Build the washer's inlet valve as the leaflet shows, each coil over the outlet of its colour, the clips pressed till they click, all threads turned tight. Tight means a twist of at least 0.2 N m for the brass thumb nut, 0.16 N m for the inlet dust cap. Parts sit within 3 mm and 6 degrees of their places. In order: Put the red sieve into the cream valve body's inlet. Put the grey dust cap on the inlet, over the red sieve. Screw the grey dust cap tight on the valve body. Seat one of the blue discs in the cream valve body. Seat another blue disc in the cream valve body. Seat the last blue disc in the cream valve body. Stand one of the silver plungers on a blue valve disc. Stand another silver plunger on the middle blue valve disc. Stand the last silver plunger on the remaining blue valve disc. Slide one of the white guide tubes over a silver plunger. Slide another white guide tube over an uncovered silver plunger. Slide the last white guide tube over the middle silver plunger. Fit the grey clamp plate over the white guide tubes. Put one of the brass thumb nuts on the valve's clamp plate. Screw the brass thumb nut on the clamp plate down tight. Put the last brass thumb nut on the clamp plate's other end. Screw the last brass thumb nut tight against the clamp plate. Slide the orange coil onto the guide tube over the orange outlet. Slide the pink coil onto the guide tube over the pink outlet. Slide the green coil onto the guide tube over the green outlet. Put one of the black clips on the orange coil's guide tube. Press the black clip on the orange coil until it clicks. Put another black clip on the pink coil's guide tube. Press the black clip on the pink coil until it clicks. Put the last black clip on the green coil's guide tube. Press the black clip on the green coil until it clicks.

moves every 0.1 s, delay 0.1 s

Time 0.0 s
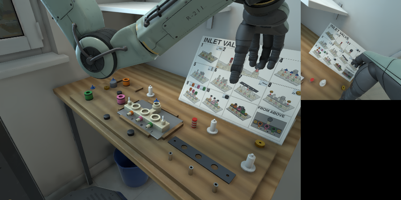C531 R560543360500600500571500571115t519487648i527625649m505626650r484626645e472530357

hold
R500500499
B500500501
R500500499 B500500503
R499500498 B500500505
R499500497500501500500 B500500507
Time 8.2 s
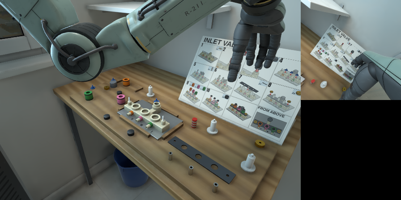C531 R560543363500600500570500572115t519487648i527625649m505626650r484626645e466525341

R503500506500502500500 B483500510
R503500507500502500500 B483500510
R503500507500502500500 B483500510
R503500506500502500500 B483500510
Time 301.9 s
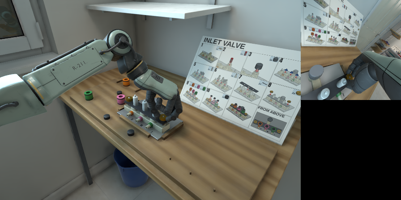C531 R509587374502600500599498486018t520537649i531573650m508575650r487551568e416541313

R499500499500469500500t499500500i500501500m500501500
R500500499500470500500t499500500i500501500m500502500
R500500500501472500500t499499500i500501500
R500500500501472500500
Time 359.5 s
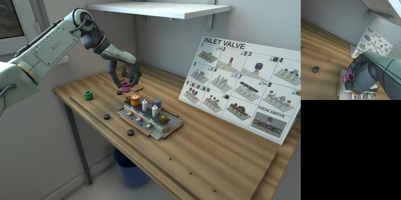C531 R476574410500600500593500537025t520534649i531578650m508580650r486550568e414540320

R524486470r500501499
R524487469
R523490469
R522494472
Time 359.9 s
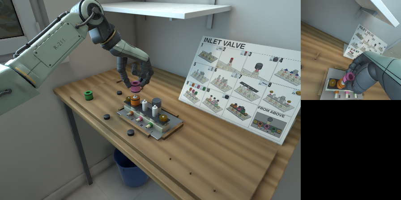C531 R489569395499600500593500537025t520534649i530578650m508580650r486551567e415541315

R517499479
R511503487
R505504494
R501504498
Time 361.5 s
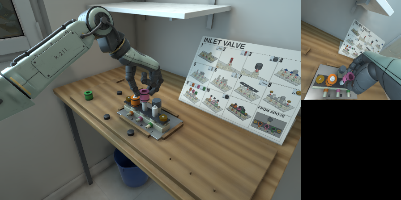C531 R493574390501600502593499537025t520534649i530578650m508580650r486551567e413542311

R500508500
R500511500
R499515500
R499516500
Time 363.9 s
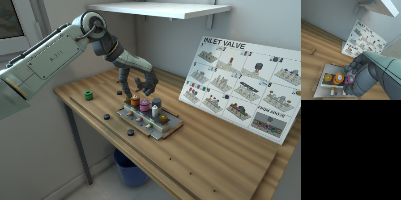C531 R484574396501600502593498537043t519525649i531587650m508587650r486548579e411542311

R457504530
R457507530
R458508530
R458507530
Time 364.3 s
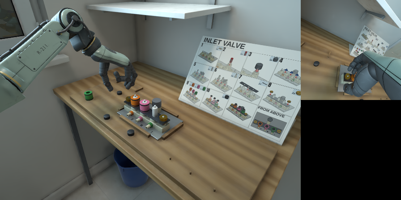C531 R462577410501600501593498537044t519525649i531588650m508588650r486548579e410541314

R458507530499500501500
R458508529
R458509530
R459511529500499502500
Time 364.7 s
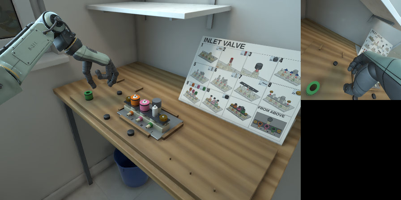C531 R445580421501600500593499536044t519525649i531588650m508588650r486548579e408540323

R464514525
R471516520
R482516513
R491515506
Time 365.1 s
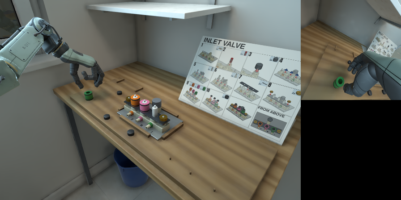C531 R429587431500600500593500537044t519525649i531588650m508588650r486548579e405538331

R497510503
R499505501
hold
hold
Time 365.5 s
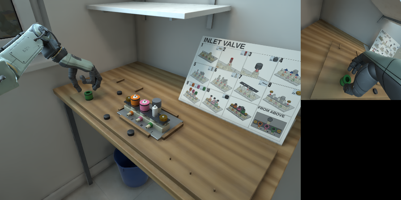C531 R428590432500600500593500537044t519525649i531588650m508588650r486548579e405538331

hold
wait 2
R501508499
R501516498
R501515498
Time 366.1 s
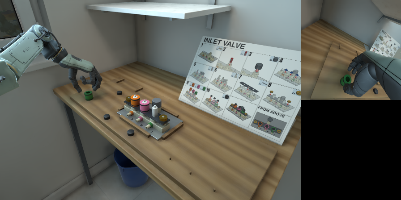C531 R428593432500600500593500537044t519525649i531588650m508588650r486548579e405538330

R500509500t500502500i500497500m500498500
R500504500t500506500i500494500m500494500
Ri500494500
R500500500t500505500i500494500m500494500
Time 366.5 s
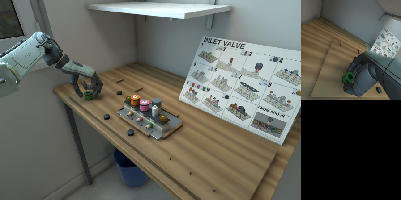C531 R428596432500600500593500537036t519528649i531584650m508584650r486548579e405538330

Rt500504500i500494500m500494500
Rt500504500i500494500m500494500
Rt500500499i500499500m500498500
Rt500505499i500497499m500499499
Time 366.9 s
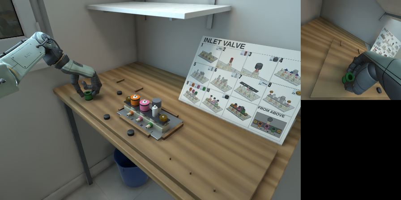C531 R428596432500600500593500537028t519531649i531578651m508578651r486548579e405538330

Rt501509498i499496498m500497498r500500497
Rt501512498i499494498m500496498r500500496
hold
Rm500495499r500500497
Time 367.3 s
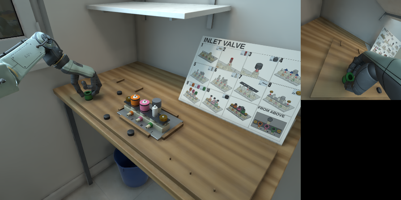C531 R428596432500600500593500537026t519533649i531578650m508578650r486548576e405538330

R500499500r500500497
R500496500r500500497
R501492499r500501497
R504488496
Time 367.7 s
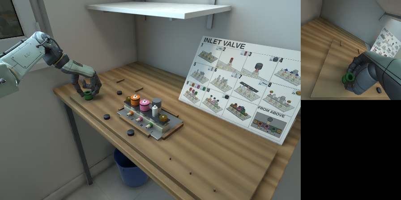C531 R428595432500600500593500537026t519533649i531578650m508578650r486549573e405538330

R510484492r500501497
R520482486
R529481479r500501497
R535482474
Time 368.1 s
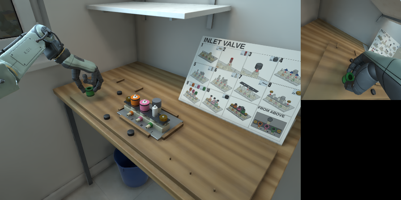C531 R437587426500600500593500537026t519533649i531578650m508578650r486550569e407540325

R539483471
R540484470r500501499
R540485470
R540485470499500499500
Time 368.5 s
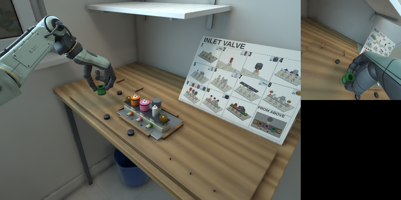C531 R453580415499600501593501537026t519533649i531578650m508578650r486551567e410541316

R540485470
R539485470
R539485471
R540485471
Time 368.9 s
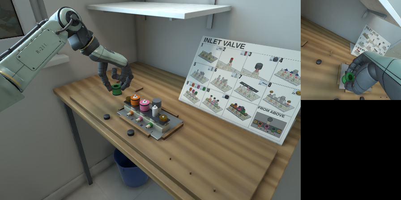C531 R471574402499600500593501538026t519533649i531578650m508578650r486551567e411542312

R540485470
R540486470
R539489470
R536494473
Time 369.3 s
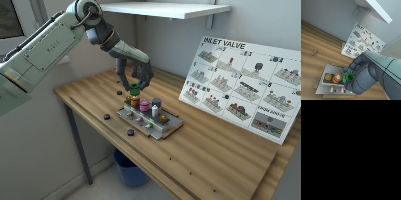C531 R492567388499600500593501538026t519533649i531578650m508578650r486551567e414541312

R530499478
R520506486
R510510492
R504509497
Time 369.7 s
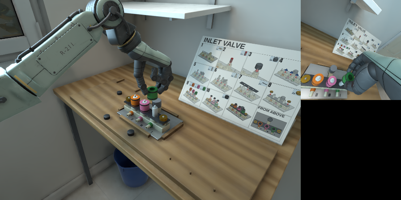C531 R502569381499600500593501537026t519533649i531578650m508578650r486551567e416541312

R500505499
hold
R500500500
hold
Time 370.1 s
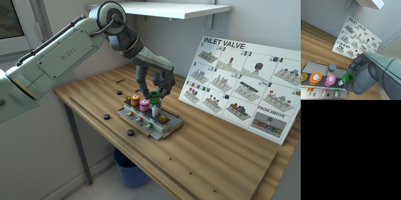C531 R502570381500600500593500537026t519533649i531578650m508578650r486551567e416541311

hold
hold
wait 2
R500505500499500500500
R500510501
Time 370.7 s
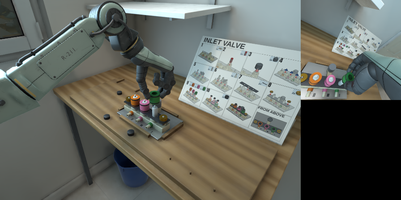C531 R503572381500600499593500537026t519533649i531578650m508578650r486551567e416541311

R500511501499500500500
R500509500
R500508500
R500508500
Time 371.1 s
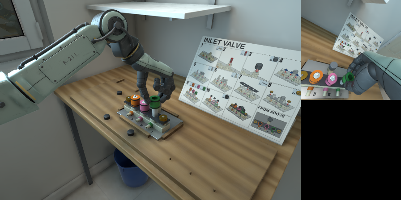C531 R503576381500600498593501537026t519533649i531578650m508578650r486551567e415541311

R500511500
R500515500
R500516500
R499514500t502508498i499496499m500496498
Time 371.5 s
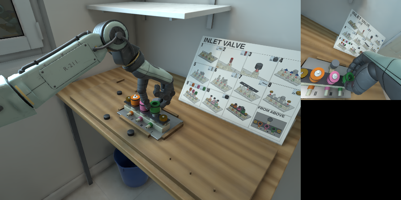C531 R503583381500600498593501537026t519533649i531578650m508578650r486551567e414542310

R499508500t501503500i500499500m500499500
Rt500499500i500501500m500501500
hold
Rt500499500i500501500m500501500
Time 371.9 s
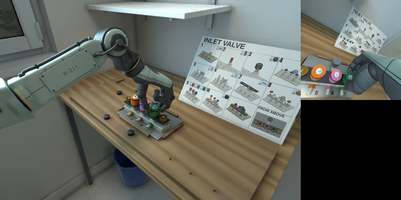C531 R502584381500600498593501537029t519531649i531579650m508579650r486551567e413542309

Ri500501500m500501500
Rt500497500i500503500m500503500
Rt500494500i500506500m500508500r500499504
Ri500507500r500499506
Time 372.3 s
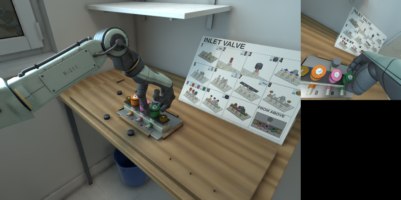C531 R502584381500600498593500537036t519528649i531583650m508583650r486551568e413542309

Rr500499507
Rr500499507
Rr500499506
R500497500r500499504
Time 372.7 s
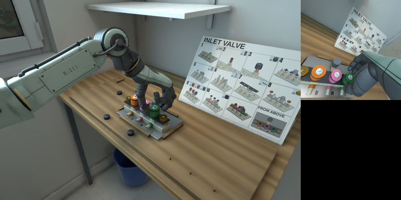C531 R502584381500600498593501537044t519525649i531588650m508588651r486549577e413542309

R500494500500499500500r500499502
R498488502500495500500
R494484506500490500500
R490485511501486500500
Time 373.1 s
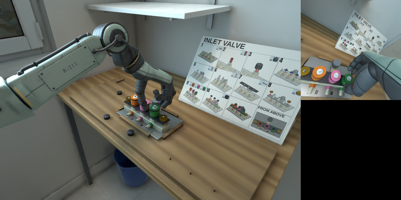C531 R501579382501600498590500545044t519524649i531588650m508588651r486548579e414542310

R487489514501484500500
R485494516500483500500
R484497517500483500500t500503500i500497500m500497500
R485498517501483501500t500506500i500494500m500494500
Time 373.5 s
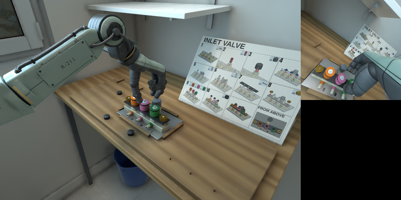C531 R495576389502600499575500566042t519525649i531587650m508587650r486548579e414542310

R485500517501483501500t500505499i499497500m500497499
R484501517501483500500t500501500i500498500m500498500
R484501517501483500500t500501500i500499500m500499500
R485502517501483501500m500499500
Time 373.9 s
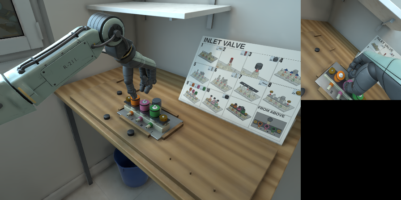C531 R487576396502600500555499584034t519529649i531583650m508583650r486548579e414541311

R485504517501483501500
R485505517501483500500
R486506515501483500500
R488509512501484501500
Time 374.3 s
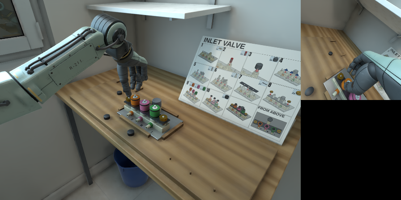C531 R480578404501600501531499595033t519530649i531582650m508582650r486548579e416541313

R492510509501486501500
R496507505501491500500
R499504502
R500502500
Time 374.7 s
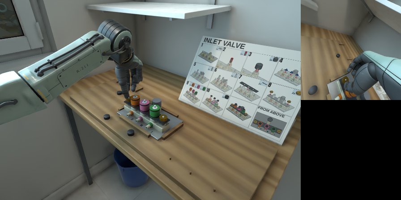C531 R478582406501600502517498599033t519530649i531582650m508582650r486548579e418541314

R499501499500500501500
hold
hold
hold
R499508499
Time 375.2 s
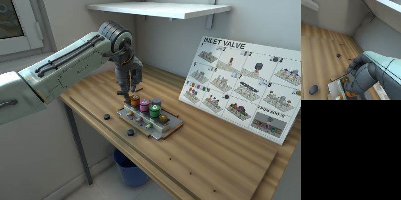C531 R478582406500600502517498599033t519530649i531582650m508582650r486548579e418541314

R498515498
R499514498
R500509499t500502500i500497500m500498500
R500504500t500506500i500494500m500494500
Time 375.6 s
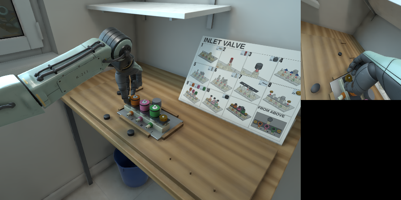C531 R477587405500600502517498599033t519530649i531582650m508582650r486548579e417541313

Rt500509500i500491500m500491500
Rt500510500i500494500
R500500500t500505500i500494500m500500499
Rt500504498i499497499m500496498
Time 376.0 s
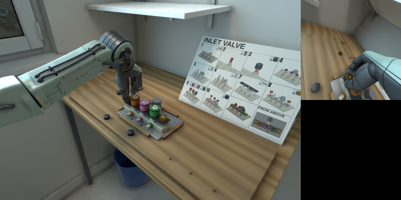C531 R477588406500600502517498599018t520538650i531574651m508576651r486548579e417541313

Rt501512496i499493498m499492497r500500498
Rt501516495i498491497m499490497r500500496
hold
Rm500491497r500500496
Rr500500497
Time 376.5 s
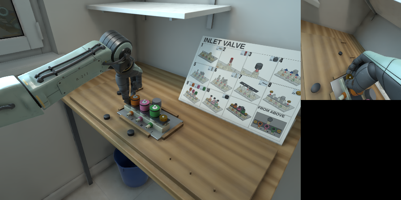C531 R477588406500600502517498599016t520539649i531573650m508575650r487548576e417541313

Rt501516495i499491497m500490496r500500497
Rt501519494i499490497m500489496r500501497
R500500499500501500500t501521493i498489496m499488495r500501497
Rt501515495i498492497m499491496r500501497
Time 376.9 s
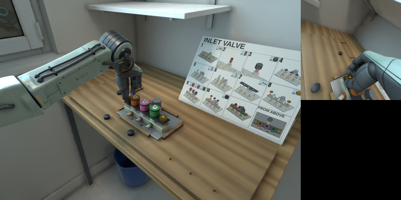C531 R477588406500600502517498598015t520539648i531572650m508575650r486549571e416541313

Rt501517494i498491497m499490496r500501497
R501500500500501500500t501519494i498490497m500489496r500501498
R500500500500509500500t501522493i498489496m500488495r500502499
R500499499500516500500
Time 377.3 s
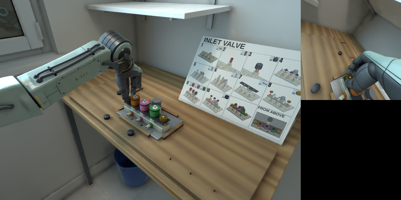C531 R477588406500600502520498598015t520539648i531572650m508575650r486550568e415541312

R500500499500520500500r500501499
R501500499500521499500t503521493m499487495
R501499499500521499500
R501500499500522500500t507521493i498491497m498485494
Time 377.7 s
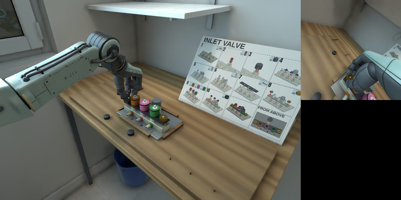C531 R477588406501600502552498586014t515540648i531570649m509577651r486552567e412542309

R501500499500522500500
R501499499500522500500
R501499499499522500500t510520493m500486494
R501499498499520499500
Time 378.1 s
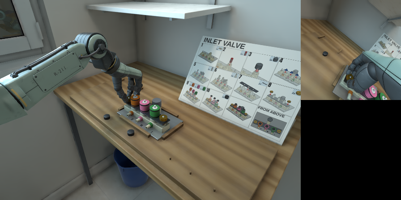C531 R477588406501600502576498564013t513541647i531570649m508576650r486552567e411542310

R502499498500513499500t512520493
hold
Rt514521494m499484494
hold
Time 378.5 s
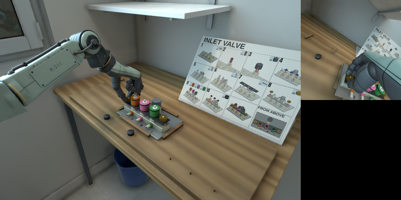C531 R477588406502600502583497556013t513541647i531569649m508576651r486552567e411542310

R500500499500500500500t515521493m499484493
hold
R501500499t517521493
hold
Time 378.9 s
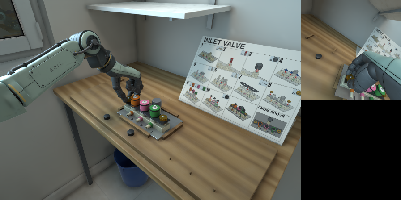C531 R477588406502600502582497557013t513541648i531569649m508576651r486552567e411542310

R500500500500500500500
hold
Rt518522493
hold
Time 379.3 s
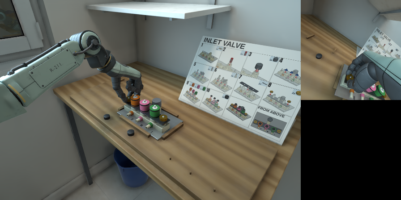C531 R477588406502600502581497558013t514540648i531569649m508576651r486552567e411542310

Rt514521493
R501500499500502500500t508510498i499496499m499492497
R502499498499504500500t499500500i500501500m500499500
R502499497t500499500m500501500
hold
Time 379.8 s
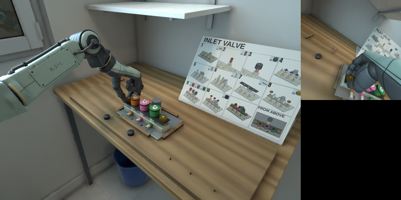C531 R477588406502600501583498556016t512539648i532570649m508578651r486552567e411542310

Rt502499500i499501500m500500499
R502499498500501500500i499502500m500501500
Rt502495500i500507500m500505500r500499501
Rt504493500i500510500m500506499r500498506
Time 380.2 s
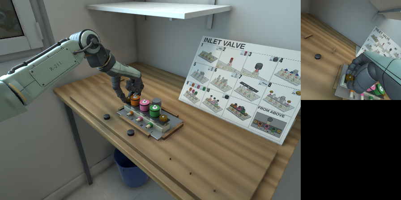C531 R477588406502600501583498555024t515535648i532576649m508582651r486551568e411542311

R500500499t504494500i499509500m500502499r500497508
Rt503497500i499504500m500498499r500497508
R499500500t502500501i499500501r500499506
Rr500500504
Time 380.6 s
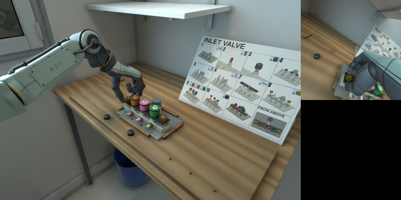C531 R477588406502600501583498555031t519531649i531582650m508581650r487548578e411542310

R500499500i500498500
hold
R500497500r500500501
R500495500
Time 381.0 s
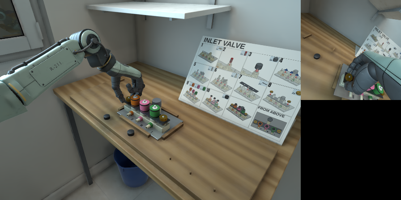C531 R477587406502600501583498555029t519532649i531580650m508581650r487548579e411542310

R500491500
R500487500
R500485500
R500485500
